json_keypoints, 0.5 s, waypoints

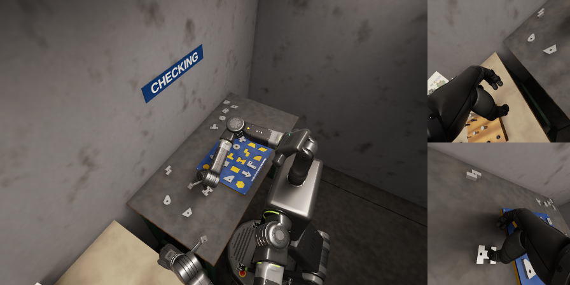R 442 -6 913, 1 -1 -100, 75 -67 1, 56, tips 15 11 125, 24 83 126, 7 82 126, -10 40 66, -22 39 60. L 332 420 1067, 0 0 -100, -98 18 0, 44, tips 15 -17 124, 24 -76 125, 7 -76 125, -10 -40 66, -21 -39 59. Base. Camera 67 556 2050, 30 -58 -76, -90 -43 -3
{"right": {"points": [440.8, -4.9, 1032.9, 413.8, 19.6, 912.4, 470.4, -31.1, 913.4], "thumb": [15.0, 11.4, 124.6], "index": [24.0, 82.8, 125.9], "middle": [6.6, 82.0, 125.5], "ring": [-10.3, 40.4, 65.6], "little": [-21.7, 38.8, 59.5]}, "left": {"points": [332.1, 420.4, 1186.9, 300.8, 425.8, 1066.9, 363.4, 414.5, 1066.9], "thumb": [15.0, -17.2, 124.1], "index": [24.1, -76.0, 125.0], "middle": [6.6, -75.7, 125.2], "ring": [-9.9, -40.1, 65.8], "little": [-21.1, -38.8, 59.3]}, "base": [0.0, 0.0, 0.000]}

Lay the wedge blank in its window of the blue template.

{"right": {"points": [442.5, 151.1, 1012.5, 407.4, 165.6, 892.4, 478.4, 136.5, 892.7], "thumb": [14.9, 11.7, 124.6], "index": [24.0, 82.5, 125.9], "middle": [6.6, 81.6, 125.5], "ring": [-10.3, 40.5, 65.6], "little": [-21.4, 38.7, 59.6]}, "left": {"points": [332.0, 420.1, 1186.7, 300.6, 425.5, 1066.8, 363.0, 414.2, 1066.7], "thumb": [15.1, -16.5, 124.1], "middle": [6.6, -75.6, 125.2], "ring": [-10.0, -40.1, 65.7], "little": [-20.8, -38.8, 59.2]}, "base": [0.1, 0.1, 0.000]}
